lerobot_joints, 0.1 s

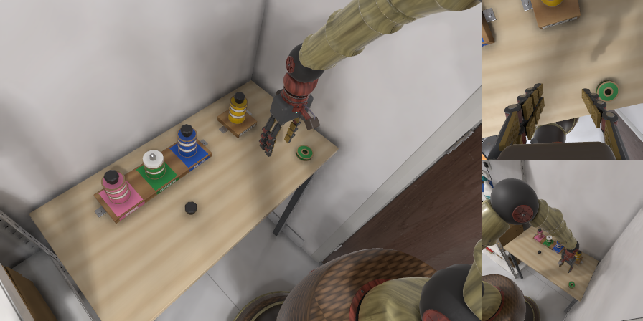R joints 3 15 37 96 1 32 -15, 546 -23 101, 0 1 -100, 19 -98 -1, 68. Torso joints 255. Base. Camera 113 351 793, 48 -30 -82, -37 -92 12
{"j1.pos": 3.0, "j2.pos": 14.6, "j3.pos": 37.1, "j4.pos": 96.2, "j5.pos": 1.1, "j6.pos": 32.0, "j7.pos": -14.6, "grip.pos": 51, "t1.pos": 255.3, "forward.pos": 0.0, "left.pos": 0.0, "turn_left.pos": 0.0}

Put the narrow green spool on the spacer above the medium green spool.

{"j1.pos": 8.9, "j2.pos": 15.8, "j3.pos": 37.3, "j4.pos": 95.3, "j5.pos": 0.0, "j6.pos": 31.4, "j7.pos": -19.7, "grip.pos": 52, "t1.pos": 255.3, "forward.pos": 0.1, "left.pos": 0.0, "turn_left.pos": 0.0}
